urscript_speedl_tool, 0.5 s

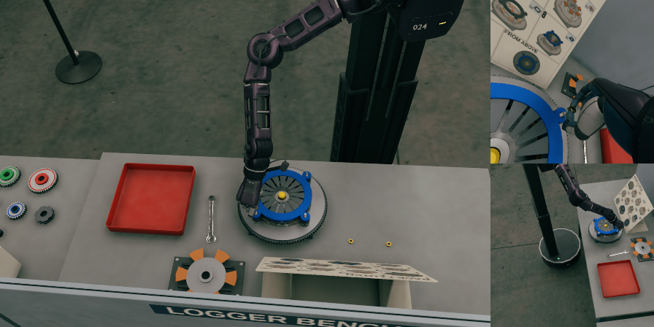R -61 1199 687, 0 100 0, -36 0 -93, 3, tips 15 28 90, 15 48 91, 5 38 52, -9 35 47, -18 35 42. Base. Camera 2170, -6 81 58, 100 7 0

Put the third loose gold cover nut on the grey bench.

speedl(in_tool([0.067, -0.048, -0.016, 0.00, 0.00, 0.02]), a=5)
rq_move(255)
set_thumb([0.000, 0.000, 0.000])
set_index([0.000, 0.000, 0.000])
set_middle([0.000, 0.000, 0.000])
set_ring([0.000, 0.000, 0.000])
set_little([0.000, 0.000, 0.000])
set_base([0.000, 0.000, 0.000])
